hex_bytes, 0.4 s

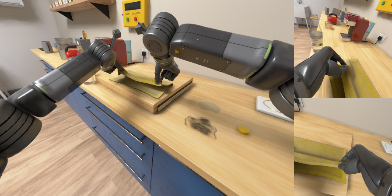R 54 187 443, -25 93 28, 75 0 66, 0, tips 17 39 125, 16 55 126, 6 45 63, -10 43 56, -22 42 51. L -142 187 596, 44 65 62, 79 4 -61, 0, tips 16 -37 125, 17 -52 126, 6 -45 63, -10 -43 56, -22 -42 51. Head -4 16. Camera 296, 1 53 85, 100 -2 0

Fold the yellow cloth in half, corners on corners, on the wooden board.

7596BE9148247EF7BDFFF8008008008008008008008008008008008008008008006527E88028267C6752FFF800800800800800800800800800800800800800800800800800
